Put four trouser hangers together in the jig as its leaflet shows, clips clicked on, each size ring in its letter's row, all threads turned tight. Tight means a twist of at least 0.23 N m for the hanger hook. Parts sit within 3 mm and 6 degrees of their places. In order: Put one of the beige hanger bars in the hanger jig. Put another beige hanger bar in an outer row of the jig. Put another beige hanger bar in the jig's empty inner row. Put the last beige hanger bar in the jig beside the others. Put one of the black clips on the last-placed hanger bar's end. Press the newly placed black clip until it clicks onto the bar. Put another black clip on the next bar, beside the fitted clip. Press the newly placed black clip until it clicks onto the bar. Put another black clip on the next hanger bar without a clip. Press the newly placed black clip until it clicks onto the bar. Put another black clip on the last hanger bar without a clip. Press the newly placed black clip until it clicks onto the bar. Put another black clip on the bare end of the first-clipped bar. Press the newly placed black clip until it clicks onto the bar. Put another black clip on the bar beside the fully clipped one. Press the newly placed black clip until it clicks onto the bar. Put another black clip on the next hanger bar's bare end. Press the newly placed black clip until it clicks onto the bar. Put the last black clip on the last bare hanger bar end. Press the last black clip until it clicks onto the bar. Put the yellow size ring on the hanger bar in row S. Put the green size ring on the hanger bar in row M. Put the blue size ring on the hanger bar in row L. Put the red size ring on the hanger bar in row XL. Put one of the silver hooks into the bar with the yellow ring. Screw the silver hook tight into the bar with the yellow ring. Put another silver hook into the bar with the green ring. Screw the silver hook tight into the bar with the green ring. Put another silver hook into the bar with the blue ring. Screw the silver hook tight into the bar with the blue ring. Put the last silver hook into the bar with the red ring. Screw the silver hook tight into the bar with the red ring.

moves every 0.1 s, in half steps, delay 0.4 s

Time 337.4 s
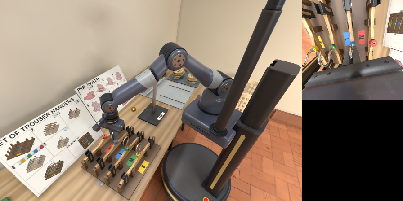C538 R461663380501600500414501552008e528560406

R502498501
R502498501500492500523
R502498501500458500500
R502498501500422500500
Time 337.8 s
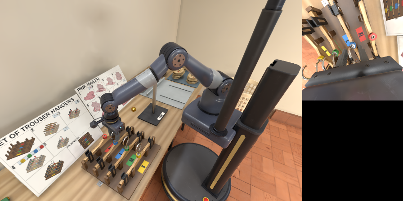C538 R461664380500600500421500561035e528560406

R502498501500402500500
R502498501502402501500
R502498501502400501500
R502498501500400500500
